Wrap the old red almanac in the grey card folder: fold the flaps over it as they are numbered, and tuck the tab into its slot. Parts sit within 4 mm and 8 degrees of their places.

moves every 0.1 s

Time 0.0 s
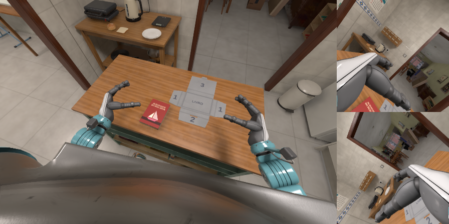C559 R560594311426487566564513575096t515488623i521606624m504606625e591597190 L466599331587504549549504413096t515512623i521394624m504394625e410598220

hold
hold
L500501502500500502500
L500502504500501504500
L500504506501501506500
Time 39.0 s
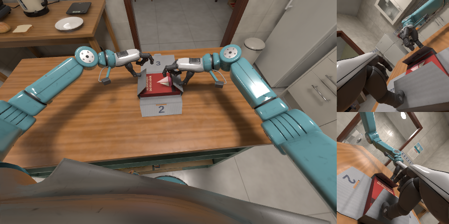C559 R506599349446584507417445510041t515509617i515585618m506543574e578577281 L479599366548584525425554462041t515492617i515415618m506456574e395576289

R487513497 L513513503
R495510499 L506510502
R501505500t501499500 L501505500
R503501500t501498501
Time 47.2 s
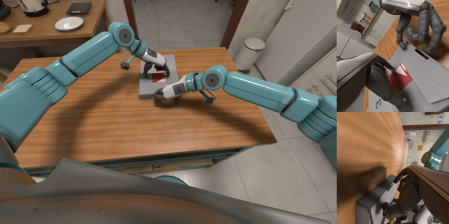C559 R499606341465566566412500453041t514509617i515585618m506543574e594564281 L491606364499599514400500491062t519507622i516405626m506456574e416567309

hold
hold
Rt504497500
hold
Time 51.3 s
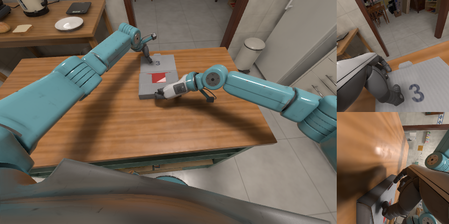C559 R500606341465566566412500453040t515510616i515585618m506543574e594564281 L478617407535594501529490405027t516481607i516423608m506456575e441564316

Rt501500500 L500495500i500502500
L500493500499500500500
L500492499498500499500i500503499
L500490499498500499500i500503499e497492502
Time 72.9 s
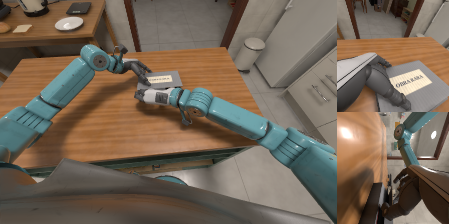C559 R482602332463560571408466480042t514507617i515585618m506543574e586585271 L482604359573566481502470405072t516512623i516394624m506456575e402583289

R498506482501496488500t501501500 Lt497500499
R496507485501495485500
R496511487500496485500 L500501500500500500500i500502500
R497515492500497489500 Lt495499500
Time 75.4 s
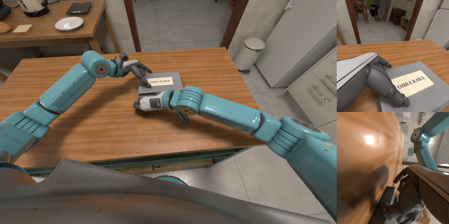C559 R481610331473567569404490473041t517508617i515585618m506543574e582580277 L482605358572569490502483402066t517507623i515395624m506456575e400585285

R500501504 L501506497506500501500t495499500
L501508497507500501500t495498501
Rt496498500 L501510498507500501500t493498500
L502511498505500501500
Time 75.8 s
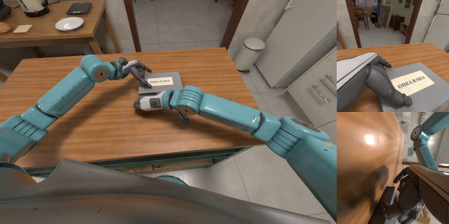C559 R481610331474567569404490474041t517508617i515585618m506543574e582580278 L481605358572569495502491400068t522508623i515395624m506456575e399585283

hold
Rt495499501 L503510498
R500500505 Lt489498500
Rt494498501
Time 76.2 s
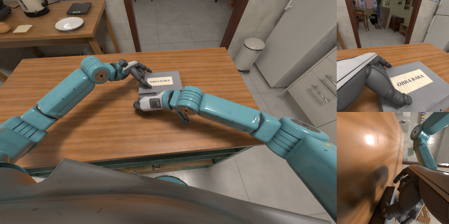C559 R481610331474567569404490474041t517509617i515585618m506543574e582580278 L481606358572570496502492400066t522506623i515394624m506456575e398586283

hold
Rt493498501 Lt490500500
hold
Rt492498500
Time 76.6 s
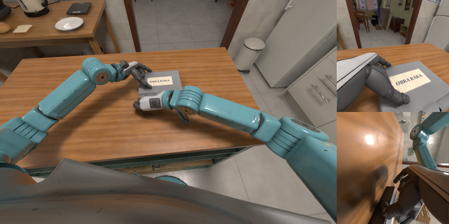C559 R481610331474567569404490474041t517509617i515585618m506543574e582580277 L481606358571570497503493400064t518503624i516392623m506456575e399586282

Lt492502499i499504501
Rt492497500 Li499505502
Rt492497500 Li499506502
Li499506502
Rt492497500
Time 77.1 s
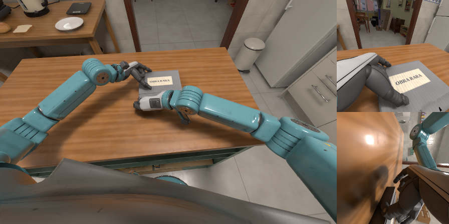C559 R481610331474567569404489474041t516508617i515585618m506543574e581580277 L481606358571570498503494400065t516504624i516392623m506456575e399586282

Li499507502
Rt492497500
Rt491497500
Lt495501500i498507502
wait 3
Lt496501499i498507502
hold
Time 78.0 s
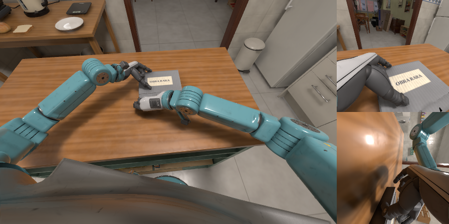C559 R481610331474567569404489474041t515508617i515585618m506543574e581580277 L481606358571570499503495400064t515505624i516394624m506456575e399586282

hold
Rt491497500 Lt496502499
Lt496502499
hold
Li497507501
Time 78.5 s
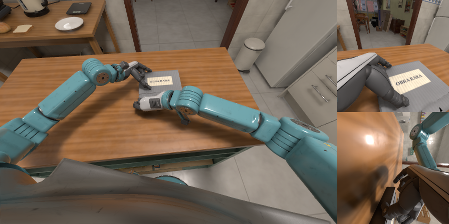C559 R481610331474567569404489474041t515508617i515585618m506543574e581580277 L481606358571570499503495400066t515506623i516394624m506456575e399586282

Lt497501499i497507501
hold
Rt491497499
Li498506501
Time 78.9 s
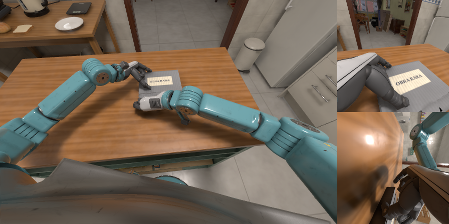C559 R481611331474567569404489474041t515508617i515585618m506543574e581580277 L481606358571570499503495400066t516507622i515395624m506456575e399586282

Li498505501
hold
Li498504501
Rt491498499
Li498503500
Rt492498499 Li497503500
Li497503500
Rt492497499
Li497502500
Rt492496499
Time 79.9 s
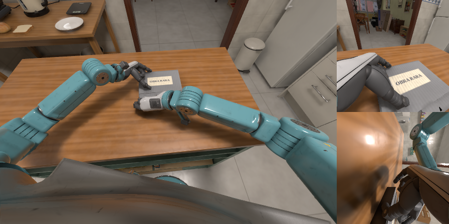C559 R481611331474568569404489474042t514508616i515585618m506543574e582580277 L481606358571570498503495400066t516506622i515393623m506456575e399586282

hold
Rt493496499 Li498502500
Li498502500
Rt493496499 Li498502500
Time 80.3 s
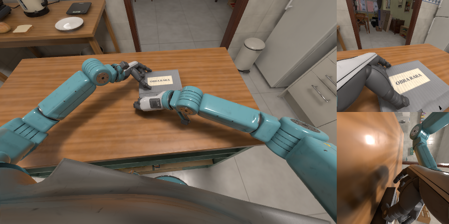C559 R481611331473567569404489474043t514506616i515585618m506543574e582580277 L482606358571570499503495400067t516506622i515393623m506456575e399586282

Li498502500
Rt494496499 Li498502500
Li498502500
Rt494496499 Li498502500
Li498502500
Rt494496499 Li498502500
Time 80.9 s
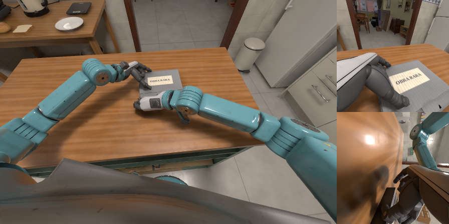C559 R481611331473567569404489474046t514504616i515585618m506543574e582580277 L482606358571570498503495400067t516506623i515392623m506456575e399586282

hold
Rt495496499
hold
Rt495496499
Rt495495499 Li498503500
Li498503500
Rt495495499 Li498503500
hold
Rt496496499
hold
Rt496496500
Rt496495500
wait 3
Li499504501
Li499504501
hold
hold
Rt496495499
hold
Li498504501
hold
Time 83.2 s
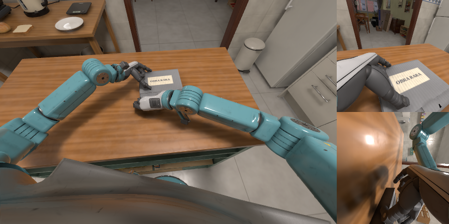C559 R480610331473567569404489473049t514501615i515585618m506543574e581580277 L482606358571570499503495400067t516506622i516392623m506456575e399586282

L501504498496501501500
Rt497495500 L501502499492501500500
R502500500 L501501500488501499500i497504501
R502500496 L501501501487500499500t496500500
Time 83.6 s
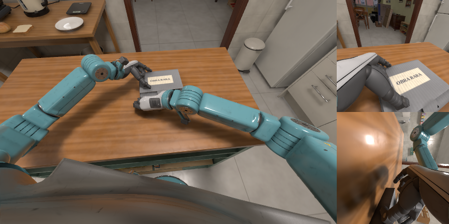C559 R481610331473567569404489473051t514499615i515585618m506543574e582580277 L482605358572569493503487401068t515508622i516393623m506456575e400585284

R501500493 L501501501487500499500
R500500491t500504501 L500500501488500499500i497502499
R500500490t503509502 L500499501491501499500t499499500i498500499
R500500489t503511502 Li499499499
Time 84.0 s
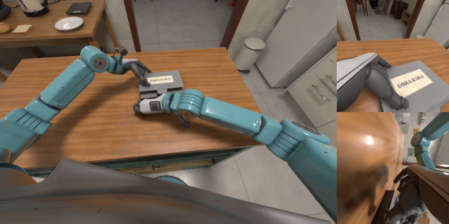C559 R481610327473567569404490473049t512500616i515585618m506543574e583581276 L482604359573566482502472404067t513508622i514396624m506456575e401583288

R501500492 L501501499498500500500t500499500i499497498
Rt501504500 Lt501499500i500497498
Li500496498
L500500500t501500500i502496498
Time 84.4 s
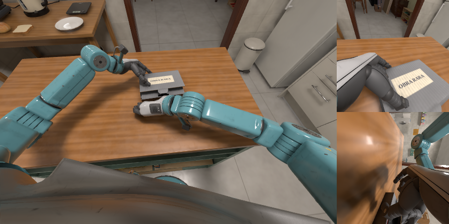C559 R481610325473567569404490473042t515508617i515585618m506543574e583582275 L482604358573566481502470404066t514508622i513397624m506456575e402583289

hold
Li501497499
hold
Li500498499
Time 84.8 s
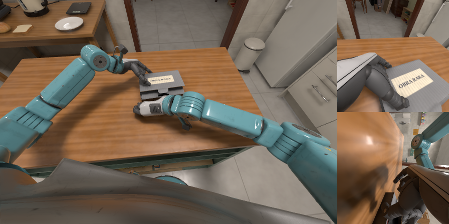C559 R481610325473567569404490473042t515508617i515585618m506543574e583582275 L482604358573566481502470405066t515508622i515396624m506456575e402583289

Lt501500500
hold
Li500497499
Li500496499
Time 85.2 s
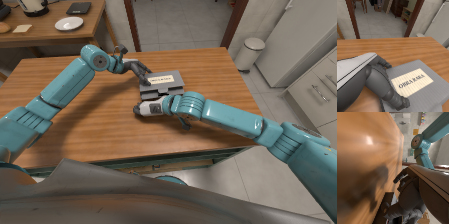C559 R481610325473567569404490473042t515508617i515585618m506543574e583582275 L482604358573566481502470405066t516508622i515397625m506456575e402583289

Li500495498
Li500498499
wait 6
Lt499499500
hold
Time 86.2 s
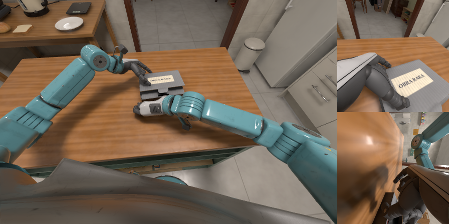C559 R481610325473567569404490473042t515508617i515585618m506543574e583582275 L482604358573566481502470405068t516508622i515394623m506456575e402583289

hold
hold
hold
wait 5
R503490500500501506500
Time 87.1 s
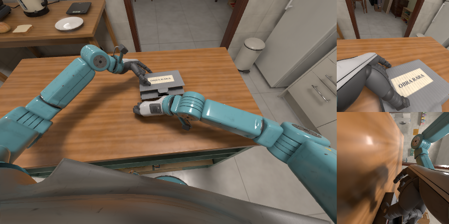C559 R481610325473567569404490473042t515508617i515585618m506543574e583582275 L482604358573566481502470405067t516508622i515394623m506456575e402583289

R507479500499501511500 Lt498500500
R509474500499501513500
R509475501499501513500
R508479504499500512500
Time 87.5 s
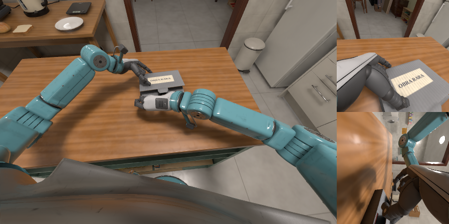C559 R484600325463562569407473475042t515508617i515585618m506543574e589582272 L482604358573566481502470405067t516508622i515394623m506456575e402583289

R506482509500500509500
R503490513500500505500
R501497514
R500502509
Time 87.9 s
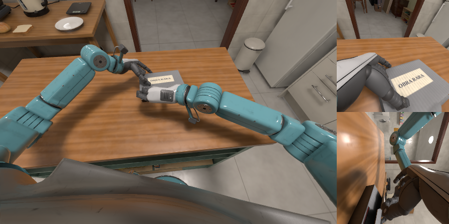C559 R485595330457559569410465475042t515508617i515585618m506543574e592578274 L482604358573566481502470405067t516508622i515394623m506456575e402583289

R500505502
R500507500
R500508500
R499508500
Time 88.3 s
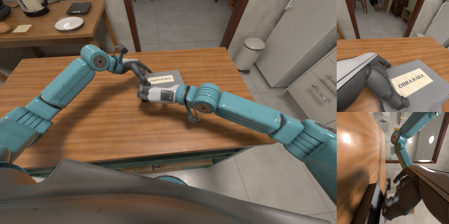C559 R485598331458559569410465475042t515508617i515585618m506543574e592578274 L482604358573566481502470405067t516508622i515394623m506456575e402583289

R499508501
R500507502
R500507504
R499505506
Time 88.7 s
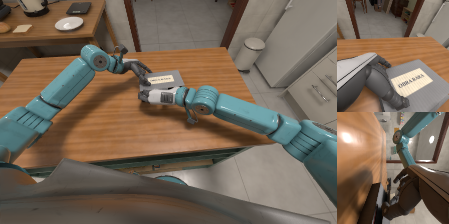C559 R485601331458559569410465475041t515508617i515585618m506543574e591578274 L482604358573566481502470405067t515508622i515394623m506456575e402583289

R498504508
R498502509
R498500510 Lt500500501
R498500510
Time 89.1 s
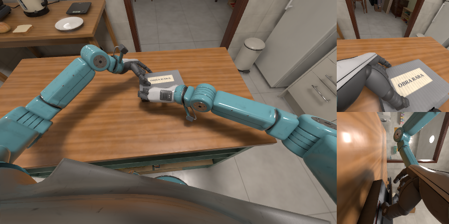C559 R485602335458559569410465475042t515508617i515585618m506543574e590575277 L482604358573566481502470405067t515508622i515394623m506456575e402583289

R498499510
R499499507
R499500504
Rt499499501 Li500501501
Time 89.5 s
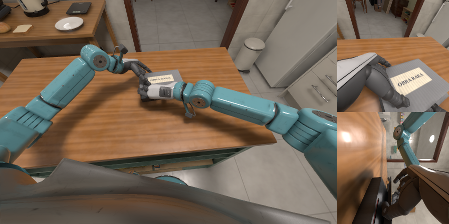C559 R484601338458559569410465475041t516509617i515585618m506543574e589573279 L482604358573566481502470405067t516507623i515393623m506456575e402583289

R500501500
R501501495
R502502489 Li501503501
R503502484
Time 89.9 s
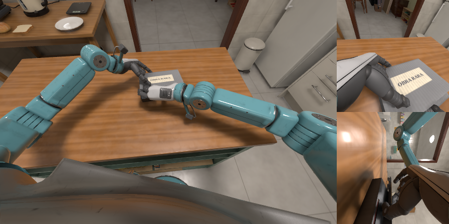C559 R485602336458559569410465475041t514509618i515585618m506543574e590575277 L482604358573566481502470405068t516508623i515394623m506456575e402583289

R503502482500500499500
R501503482501498494500
R499504483501496488500
R497507486501496485500
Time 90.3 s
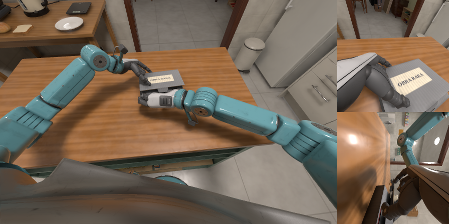C559 R485603328461562568408473472042t514508618i515585618m506543574e591578274 L482604358573566481502470405068t516508623i516394623m506456575e402583289

R497510488502496485500t501500499 Lt498500500i500503501
R497514493501497489500 Li500504501
R498517497500498494500 Li500505501
R499513499500499497500 Li500506501
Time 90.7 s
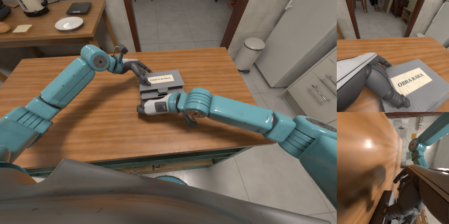C559 R484609325469567568406489468041t515508617i515585618m506543574e588577276 L482604358573566481502470405067t516508623i516395624m506456575e402583289

Li500506502
Li500506502
Li500498500
Li500495499
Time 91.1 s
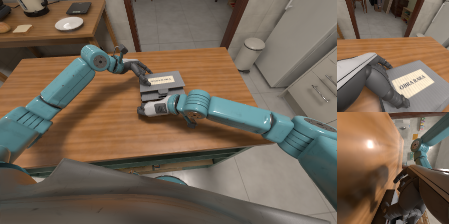C559 R484610325469567568406490467041t516508617i515585618m506543574e588578276 L482604358573566481502470405065t515508623i516401625m506456575e402583289

Li500494499
hold
hold
hold
Li500498499
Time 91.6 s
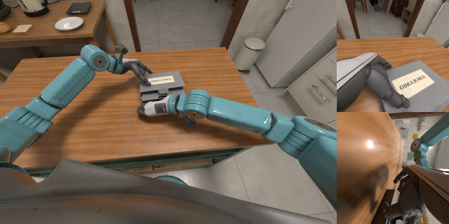C559 R484610325469567568406490467041t516508617i515585618m506543574e588577276 L482604358573566481502470405067t516508623i516397625m506456575e402583289

hold
hold
hold
hold
hold
Lt499499500
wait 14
R500500503 L501501500502499500500
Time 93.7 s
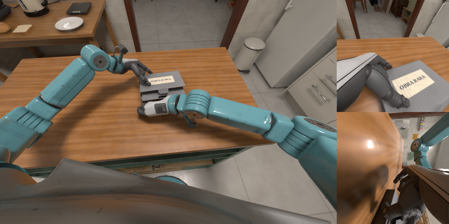C559 R484610325469567568406490467041t516508617i515585618m506543574e588577276 L482604358573566481502470405066t516508623i516399625m506456575e402583289

R500500506 L502502500503498501500
R500500508 L503502499504498501500t500499500
R501500507 L503502499504497501500
L503502499504497501500
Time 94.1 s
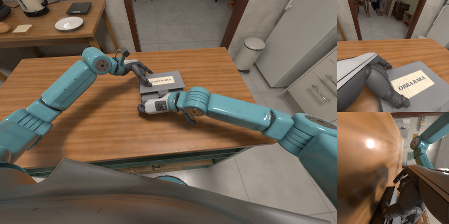C559 R484610328469567568406490467041t516508617i515585618m506543574e587576278 L483605358573567487506475403065t516508623i516399625m506456575e402584287

R500500502 L503502499504498501500
L502502499503499500500
Rt498499501 Lt499500500
R500500501
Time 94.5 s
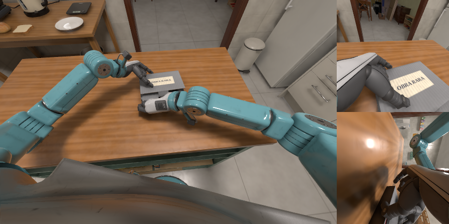C559 R484610328469567568406490468041t517509617i515585618m506543574e587576278 L483605358573568491508479403065t517508623i516399625m506456575e402585286

Lt498500500
Rt497498500
hold
Rt496498500
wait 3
Rt496498500 Lt497500500
hold
hold
Rt496498500
hold
hold
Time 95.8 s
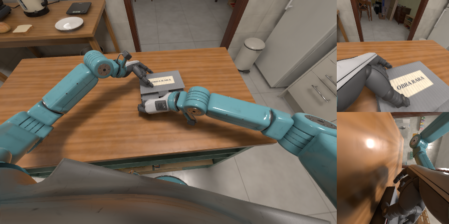C559 R484610328469567568406490468041t515508617i515585618m506543574e587576278 L483605358573568491508478403064t516507623i516398625m506456575e402585286

hold
hold
Lt497500500
Lt496500500
hold
hold
Rt497498500
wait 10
R500500502 L500501499
R500500503 L501502498501500501500
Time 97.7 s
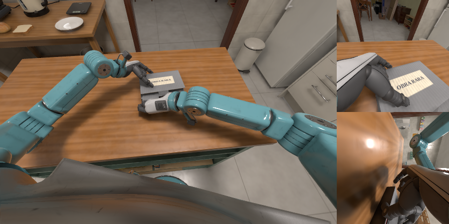C559 R484610328469567568406489468042t515508617i515585618m506543574e587576278 L483605358573568491508478403064t516506624i516398625m506456575e402585286

L501502498502500501500
R499500503 L501502498503500501500i500496499
hold
Li499496498
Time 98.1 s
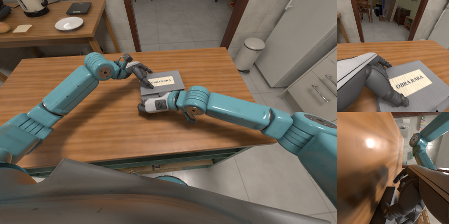C559 R484610329469567568406490468042t514508617i515585618m506543574e587576278 L483606357572569493508481402066t515506624i516394624m506456575e401586285

Rt498499499 Li500499500
hold
R500499501 Li500501501
Rt499499500 Lt499501499
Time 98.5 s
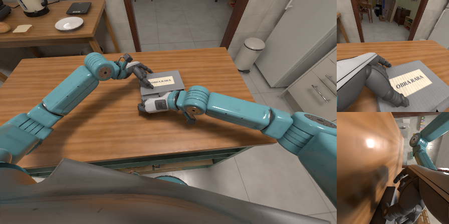C559 R484611329469567568406490468042t514508617i515585618m506543574e587576278 L483606357572569493508481402066t515506624i515393623m506456575e401586285

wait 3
Lt499500500
Li500498499
hold
hold
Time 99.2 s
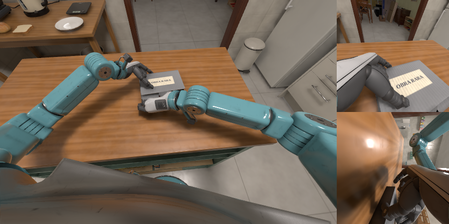C559 R484610329469567568406490468042t515508617i515585618m506543574e587575278 L483606357572569493508481402066t515507623i515396624m506456575e401586285

hold
Rt499498500 Li500497499
hold
Lt499500500i500497499
Lt500501500i500499500
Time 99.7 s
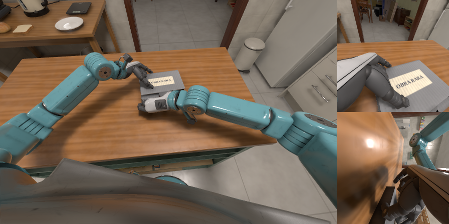C559 R484610329469567568406490468042t515507617i515585618m506543574e587575278 L483606357572569493508481402067t515507623i515393623m506456575e401586285

Lt500501500i500501500
hold
Rt499498500
Lt499499500
hold
Rt499498500
hold
Rt499498500 Lt499500500
hold
Rt499497500
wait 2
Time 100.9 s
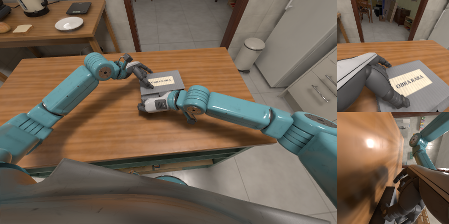C559 R484610329469567568406490468044t515505617i515585618m506543574e587575278 L483606357572569493508481402067t516508623i515395623m506456575e401586285

hold
R500501501 L500501499502500500500
R500501502 L500502497504500500500
R500500503 L501503496504500501500
L501503496504500501500
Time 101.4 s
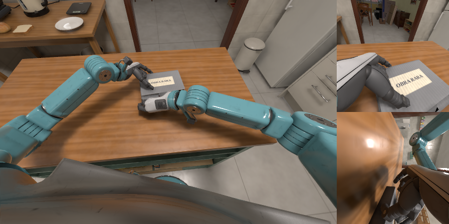C559 R484610329469567568406490468044t515505617i515585618m506543574e587575278 L483606357571570496508485401067t516507623i515394623m506456575e401587283

R499500503t498497499 L501503497504500500500
L501503497505500500500
L501503498504500501500
R500500502 L501503498503500501500t498500500i500502501
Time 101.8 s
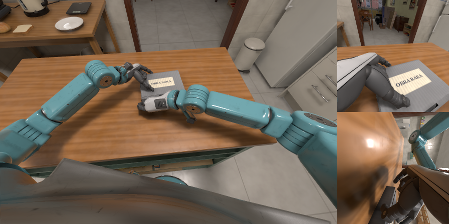C559 R484610330469567568406490468046t515504616i515585618m506543574e587575279 L484607356571570500509491401068t517508623i515393623m506456575e400588281

hold
Rt497498500 Lt496499500i500503501
L501503499501500500500
Lt495499500
Rt497497500 Li500504501
Lt494499500i500505501
Li500506502
